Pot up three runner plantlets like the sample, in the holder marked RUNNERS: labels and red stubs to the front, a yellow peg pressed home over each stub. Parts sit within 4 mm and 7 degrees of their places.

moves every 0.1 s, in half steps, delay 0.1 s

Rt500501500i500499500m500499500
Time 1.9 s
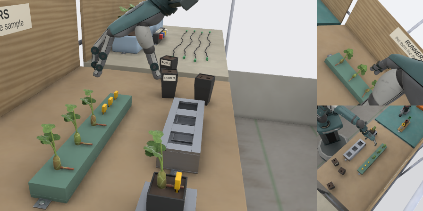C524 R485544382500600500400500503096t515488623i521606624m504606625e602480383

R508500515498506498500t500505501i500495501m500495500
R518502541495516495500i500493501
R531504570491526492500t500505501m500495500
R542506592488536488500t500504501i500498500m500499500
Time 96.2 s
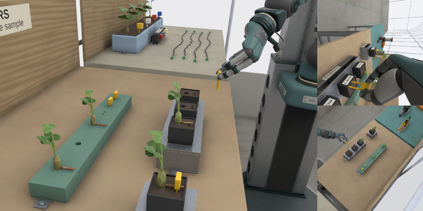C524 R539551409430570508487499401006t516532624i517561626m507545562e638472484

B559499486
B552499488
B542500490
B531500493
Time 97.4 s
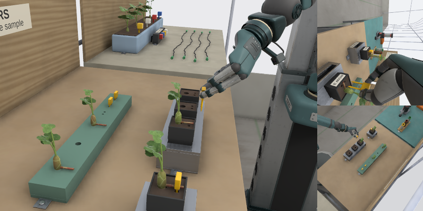C524 R526551383430571512481499402006t516532624i517561626m507545562e629472452

R474526496491506503500
R470530497491506503500
R474524498493506503500
R486514500495504503500t506529488i505471486
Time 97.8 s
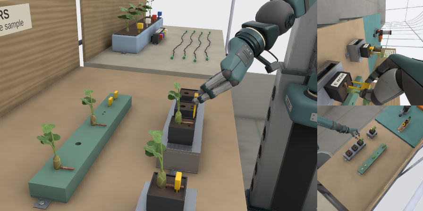C524 R522556382430570512478495403006t516532624i517561626m507545562e624473449

hold
hold
R500500500500500500500
R500500498502498500500t500529488
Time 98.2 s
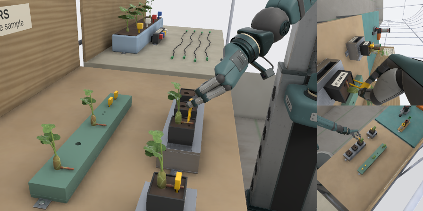C524 R520557382429569511477492403006t520532624i515560625m507545562e622474448

R500500498510494500500
R502498498519490497500
R502498498523488496500
R502500498523488496500
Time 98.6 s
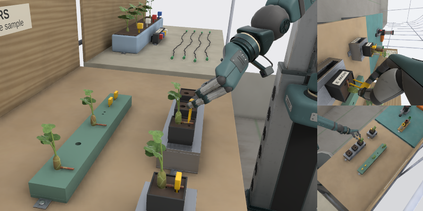C524 R520557382429569514481499402006t520532624i515560625m507545562e622474448

R500500498514492498500t499528488
hold
hold
R500506498502498498500
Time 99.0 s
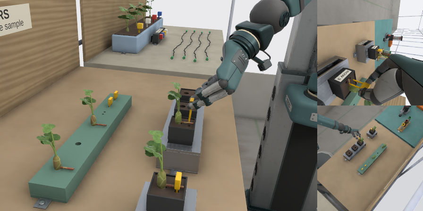C524 R520557382429569517487510401006t519532624i515560626m507545562e622474447

R500514498506496499500
R500516498t499528488
R500514500
R500514500
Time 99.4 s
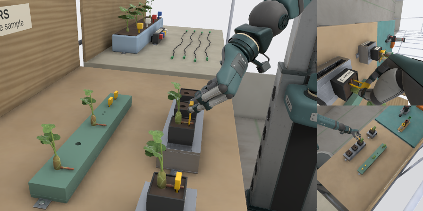C524 R520560381429569517489513401006t518532624i515560626m507545562e621474446

R500514500
R500510500
hold
hold
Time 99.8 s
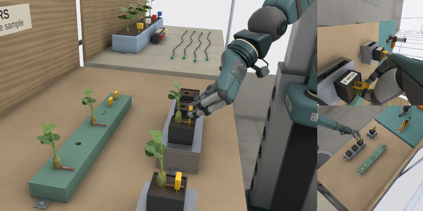C524 R520562381429568517489513401006t516532624i515561626m507545562e619475445

hold
hold
hold
hold
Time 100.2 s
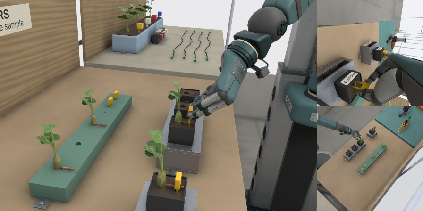C524 R520562381429568517489513401006t516532624i515561626m507545562e619475445

Rt500515495i503484494
Rt501500500i500499500
Rt500498500i500502500
Rt500496500i500504500
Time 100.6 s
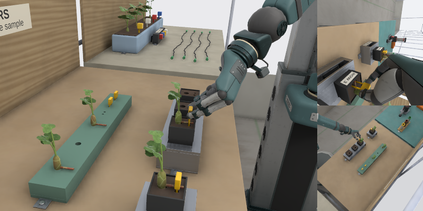C524 R520562381429568517489513401008t517531624i515562626m507545562e619475445

Rt500493500i500507500m500500502
Rt499494500i500507500m500499507
Rt499497500i500504500m500499506
Rt499500500i500501500m500500506
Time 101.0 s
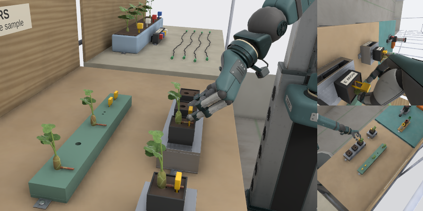C524 R520562381429568517489513401018t516524624i515569626m507544567e619475445

Rm500500502
Ri500499500m500500502
Rm500500502
hold
Rm500500502
R500492500m499500502
R500478500
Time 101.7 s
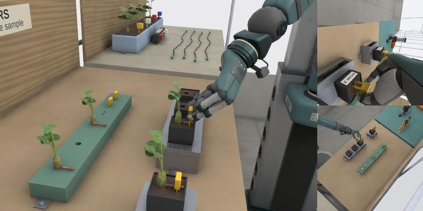C524 R520562381429568517489513401017t515525624i515569626m507544572e619475445

R500474502496504497500m500500502
R500480502491510492500
R500488502487514490500t500505500i500493500
R500496502486516488500
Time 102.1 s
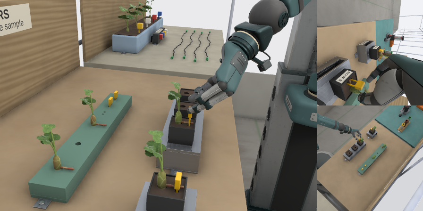C524 R520558382431571517486510402017t515525624i515569626m506544574e621474446

R500498502487514490500t500505500i500493500
Rt500505500i501493500
Ri501493500
Rt500505500i501493500
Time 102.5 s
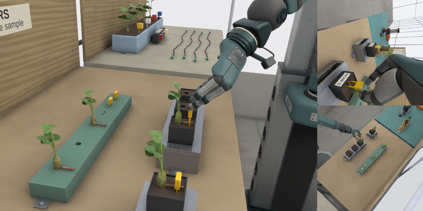C524 R520558382438576518477504403007t516531625i516560626m506544574e621474447

Rt500505500i501493499
Rt499505500
Rt499505500
R502500502t500505500
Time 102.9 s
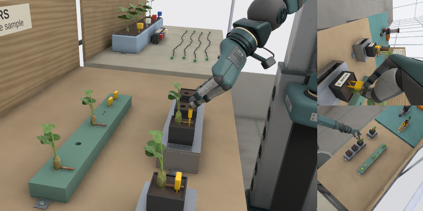C524 R520557382438576518477504403000t515536625i517552626m506544574e621474447

R501502506t500505500
R501504506500502500500t500505498i500495498m500500499
R499508504t501506498i501494498m500500497
R500510502t501504499i501495499
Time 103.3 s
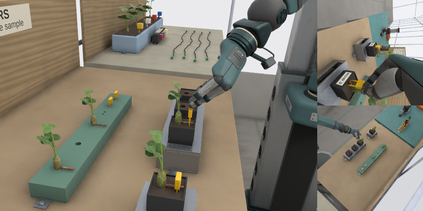C524 R521558383438576518477504403000t515540625i517552625m506544574e621474447

R500512500t501504499m500500497
R500512500m500500497
R498512500t500505498i500495498m500500497
R498514502t500505498i500497499
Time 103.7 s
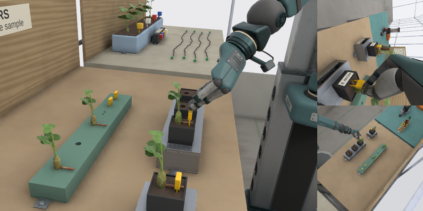C524 R520559383438576518477503403000t515540625i517551626m506544571e621474447

R498516502i501497499
R498516502
R498516500
R498512500
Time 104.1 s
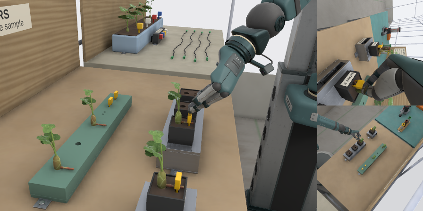C524 R520562383438576518477504403000t515540624i517551625m506544568e620475446

Rt501504498
hold
hold
Ri500498499
R500504500t500503499i500500499
